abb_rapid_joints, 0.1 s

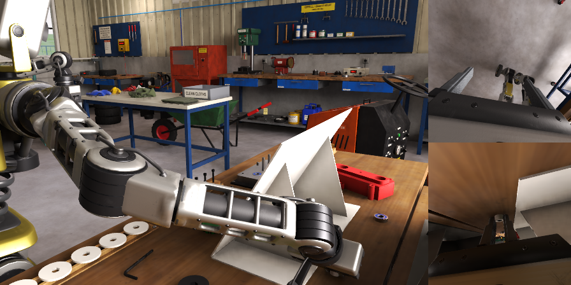R joints 126 108 -135 58 -50 54 -73, 319 -704 18, 70 9 -71, -12 99 0, 17. L joints 123 80 -105 123 -75 101 -125, 330 329 186, 0 0 -100, 18 -98 0, 110. Torso joints 383. Base. Camera -258 -933 412, 71 65 -25, 67 -74 -2
T_ROB_R: MoveAbsJ [125.5,108.5,-134.5,58.1,-49.5,53.9,-72.6], vmax, fine, tool0;
T_ROB_R: g_MoveTo 16.7;
T_ROB_L: MoveAbsJ [122.7,79.7,-104.6,122.9,-75.4,101.3,-125.4], vmax, fine, tool0;
T_ROB_L: g_MoveTo 110.0;
Set_torso [383.0];
Set_base [0.0,0.0,0.0];

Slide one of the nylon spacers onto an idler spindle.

T_ROB_R: MoveAbsJ [120.8,110.0,-125.4,59.0,-52.2,59.1,-72.4], vmax, fine, tool0;
T_ROB_R: g_MoveTo 0.5;
T_ROB_L: MoveAbsJ [122.8,79.7,-104.6,123.0,-75.4,101.4,-125.3], vmax, fine, tool0;
